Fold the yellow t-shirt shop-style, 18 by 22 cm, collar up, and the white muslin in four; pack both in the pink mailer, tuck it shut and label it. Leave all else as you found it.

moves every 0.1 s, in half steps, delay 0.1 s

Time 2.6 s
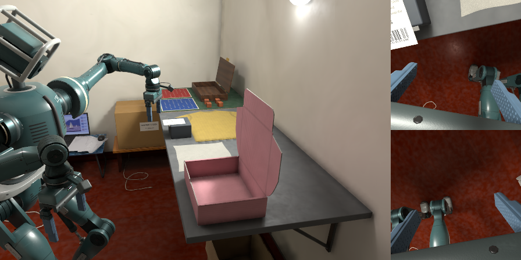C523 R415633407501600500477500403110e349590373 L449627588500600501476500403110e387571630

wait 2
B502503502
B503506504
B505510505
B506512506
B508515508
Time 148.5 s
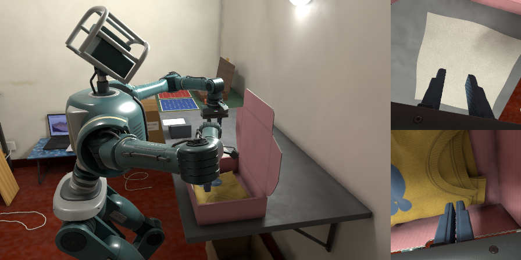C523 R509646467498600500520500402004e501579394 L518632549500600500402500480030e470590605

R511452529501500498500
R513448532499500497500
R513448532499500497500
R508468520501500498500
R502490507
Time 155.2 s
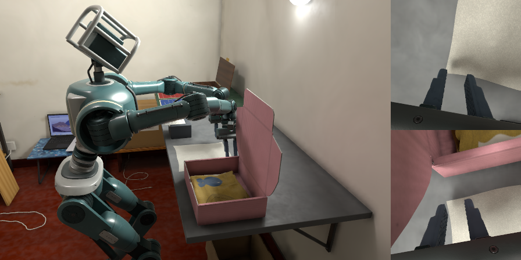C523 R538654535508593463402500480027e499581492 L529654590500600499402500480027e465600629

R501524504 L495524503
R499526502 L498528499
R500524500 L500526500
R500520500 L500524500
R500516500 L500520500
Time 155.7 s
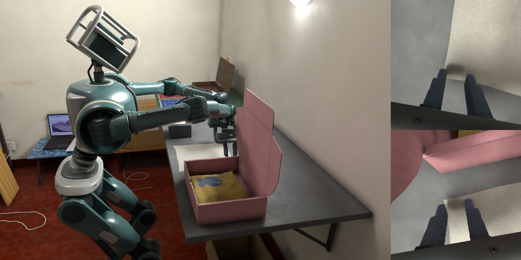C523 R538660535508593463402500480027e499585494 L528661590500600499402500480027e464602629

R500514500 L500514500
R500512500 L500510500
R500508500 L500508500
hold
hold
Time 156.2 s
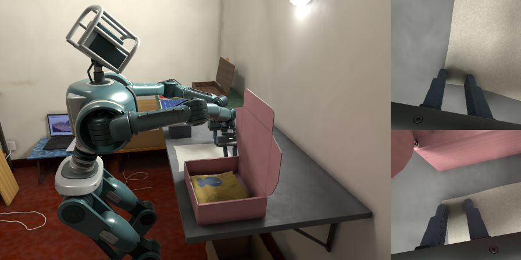C523 R538663535508593463402500480027e499587494 L528664590500600499402500480027e464604629

hold
R498502499500500500495 L498504499502500501494
R496504499500500500490 L496504499502500501490
R496504499 L494504498
R496504499500500500495 L494504500500500500495
R494504498 L494504500
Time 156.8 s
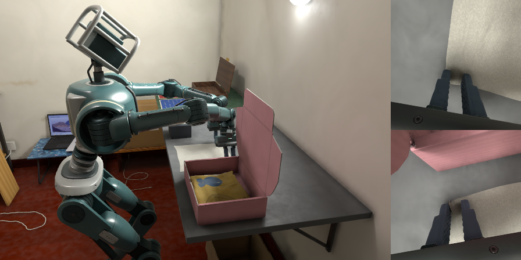C523 R537663535508593463402500480013e499587494 L527664590500600500402500480014e464604629

R494504498500500500496 L494504500500500500496
R495504496 L494504500
R495504496499500502497 L494504500500500500497
R495504496e499492504 L494504500
R495504496e499494502 L495504503
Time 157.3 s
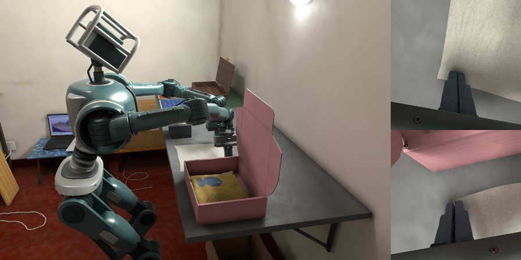C523 R536663535508593464402500480002e499586493 L526664590501600500402501480000e463604630

L495504503
R497504497 L496504501
hold
hold
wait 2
L497496501
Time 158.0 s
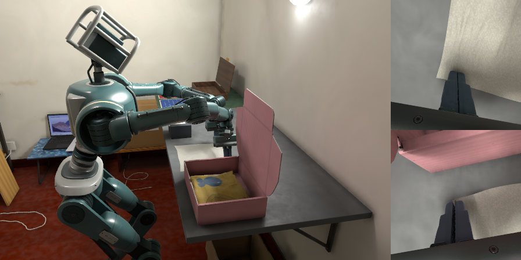C523 R535663535508593464402500480002e499585493 L525664590501600500402501480000e463604631

L497488501499500502520
L503486492
L503490484500500500538
L503494486
hold
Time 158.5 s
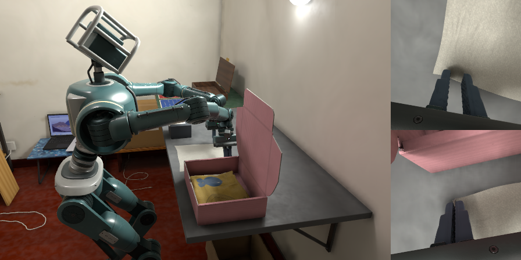C523 R535663535508593463402500480002e499585493 L525662588500600500402500480022e463603630

hold
hold
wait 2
L500504500
L500510500e500496500
L500512500
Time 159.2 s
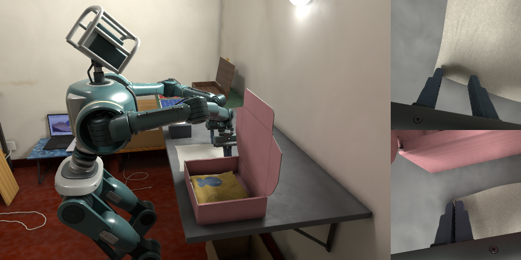C523 R535663535508593463402500480002e499585493 L525662587500600500402500480038e464603630

L500512500
L500510500
L502508501
hold
L500506500500500500495
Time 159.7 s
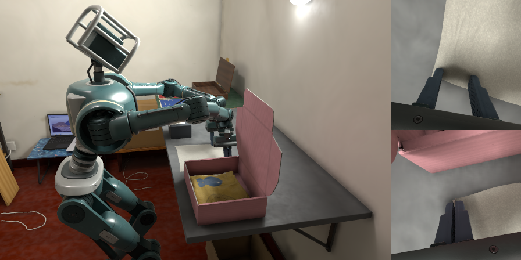C523 R535663535508593463402500480002e499585493 L525664587500600500402500480038e464603629

L498506499
L496506499500500500495
L496506499
L496506501500500500496
L494506500
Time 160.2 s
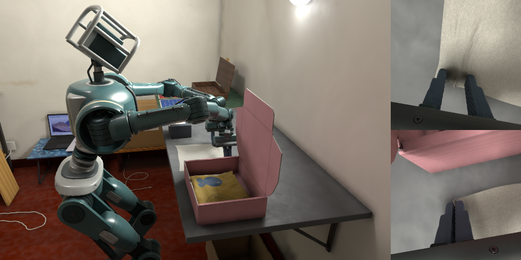C523 R535663535508593463402500480002e499585493 L525664587500600500402500480028e464603630

L496506501500500500496
L496506501
L496506501500500500496
L494506500
L496506499499500502495
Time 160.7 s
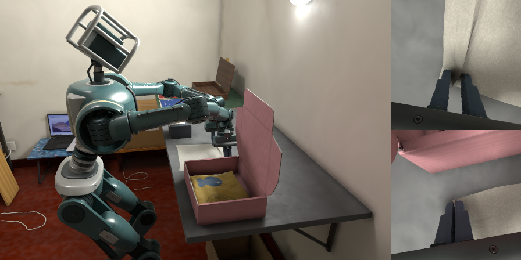C523 R535663535508593463402500480002e499585493 L524664587501600500402500480016e463604630

L496506499
L496506499500500500497
L494506500
L494506500500500500497
hold
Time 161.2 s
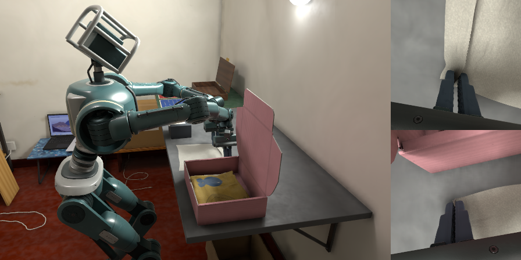C523 R535663535508593463402500480002e499585493 L523664587501600500402500480007e463604631

L496506499499500502505
L496506499499500502495
L496506499
hold
hold
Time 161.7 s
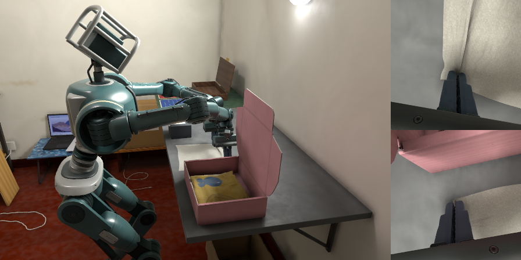C523 R535663535508593463402500480002e499585493 L522664587500600500402500480002e462604631

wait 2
R498492499501500498500 L496496501501500498500
R494480498502500494500 L492488499501500496500
R492472499503500492500 L492482499502500494500
R488472498503500492500 L492480499503500492500
R486472497503500492500 L490480499501500492500
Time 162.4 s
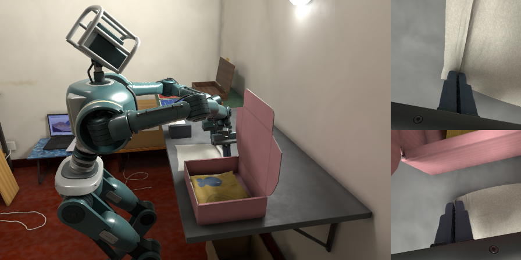C523 R534659535511593465402504480002e499581491 L521662587503600501402503480002e461603633

R482468498504500493500 L488478498501500492500
R475468498504500493500 L484478499501500490500
R470470496503500491500 L479478499503500491500
R465470497503500491500 L475480498501500490500
R461472496503500491500 L473480497501500490500
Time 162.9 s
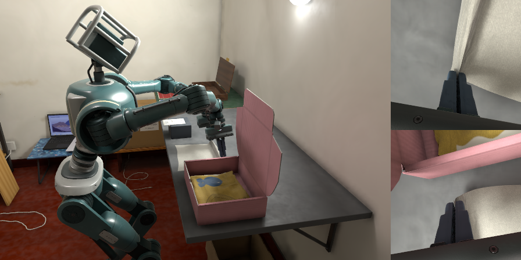C523 R528651534519593468403512480002e498572485 L517656586512599502403512480002e457600638

R458476494503500491500 L471482499501500490500
R453478495506500489500 L469484498503500491500
R451484496506500489500 L465488497504500489500
R449490496504500489500 L463492496502500488500
R448496493503500491500 L463498498501500490500e476496522
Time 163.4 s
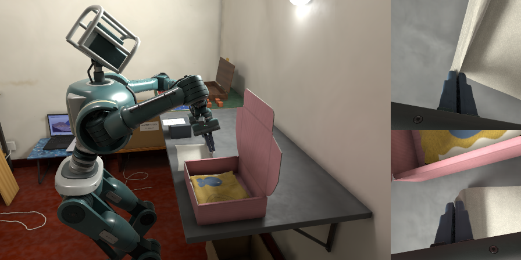C523 R516644533528592472405523480002e496563480 L509651585523597505405523480002e452599643

R448502493503500491500 L465500499501500490500e480496516
R451508494504500489500 L465504497502500488500e480500516
R453512497506500489500 L467508497502500488500
R455516496505500491500 L469510498503500491500
R458522494503498491500e494494525 L471514499503500491500
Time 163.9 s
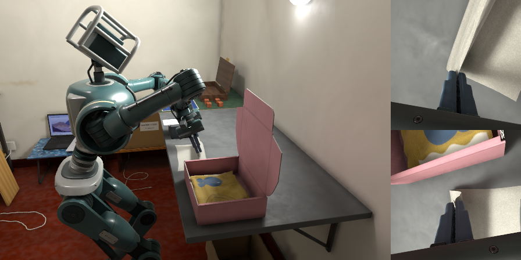C523 R502645531538589476408534481002e494559481 L499652585534594506408534481002e446599648

R463526496503498491500 L475516498501500490500
R469526498503500491500 L479516499501500490500
R475528498503500491500 L484518499503500491500
R480530497503500491500 L485518499503500491500
R482528496503498492500 L488518498501500492500
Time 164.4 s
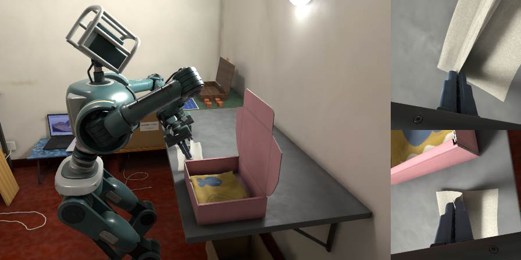C523 R492652530547586480412544482002e493559488 L492656584542590509412543481002e443602649

R486526497504498495500 L492518499501500492500
R490524499504500495500 L494516500502502494500
R494520500502500494500 L494514500502500494500
R496512501
hold
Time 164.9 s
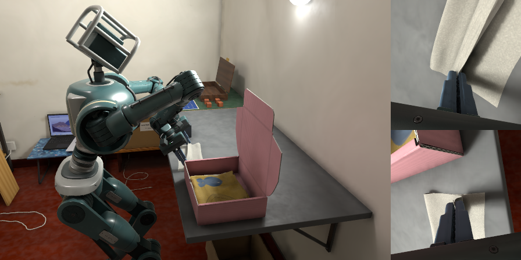C523 R489659530552584483415550483002e493564494 L490660584549587510415550482002e442605650

hold
hold
hold
R502494501502498507508 L500496500497500508510
R502488501504496514520 L500490500497500514520
R503486499504496518500 L500486500499500516500
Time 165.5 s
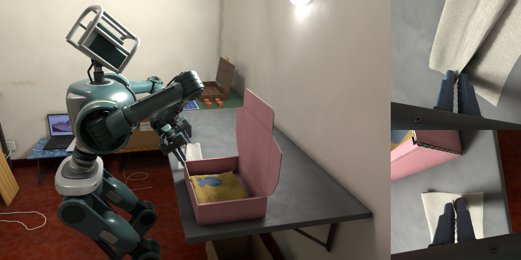C523 R489659530550585484413547482010e493564493 L490660584546589509413547482012e442605650

R500488500504496520520 L500488500496500518518
R502490501504498520500 L500490500496500520500
R502492501506498521515 L500490500496500520515
R502494501506496521500 L500492500496500518500
R502496501506496521515 L500494500496500518515
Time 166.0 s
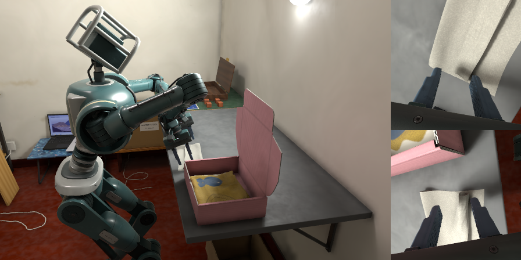C523 R489656530533594489407530481046e496562480 L490657584529595506407530480045e443601649

R502496501505498523500 L502494501496500520500
R504496501507500523511 L502496501497500522512
R504498501507500523500 L502498501497500522500
R503498499506498521500 L502498501496500520500
R502498501504498514500e500506481 L502498501498500512500
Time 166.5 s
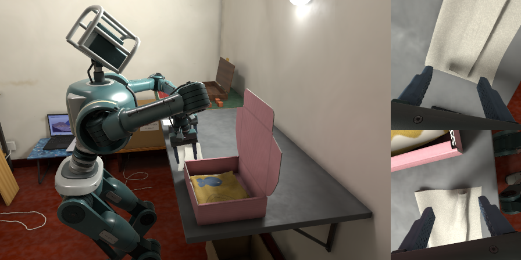C523 R490655530512599495403511480066e497566468 L490656584510599502403510480066e446600648

Le505490497
hold
hold
R494512500503500505500 L496512499499500504500
R485522499503500509500 L493522496499500510500
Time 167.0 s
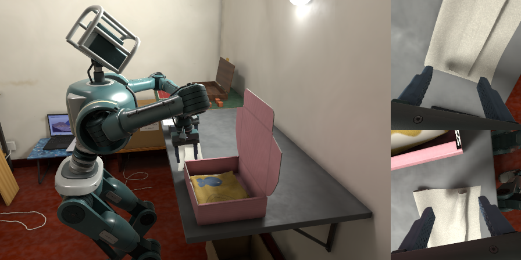C523 R490655530507600497402506480066e498567466 L490656584506600501402507480066e447599647

R486524497503500511500 L493524496499500510500
R488520498503500511500 L495520496497500509500
R490516499503500509500 L495518496497500508500
R492516499502500507500 L496514499500500506500
R496514501501500504500 L498512499501500504500
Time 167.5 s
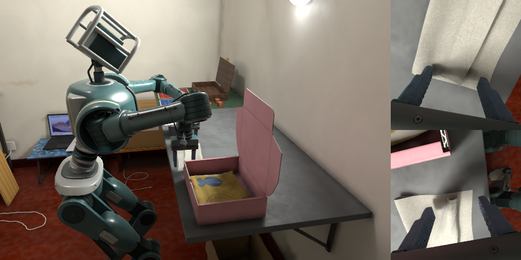C523 R487661530497600499402497480066e499572464 L488661583498600499402497480066e448602646

R496512499499500504500 L496510499499500504500
R496506499 L494506498
R496504499 L494504500
R492502499 L490502499
R488500498 L484500497
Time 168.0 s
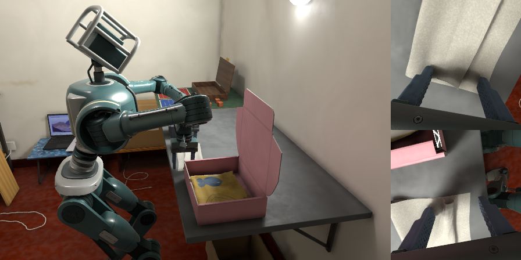C523 R485663529495600499402495480066e500574464 L487663583495600499402495480066e448603645

R486498497 L480500497
R486500497 L478500497
R484500499 L476500496
R482500498 L472500497
R480500497 L469500498
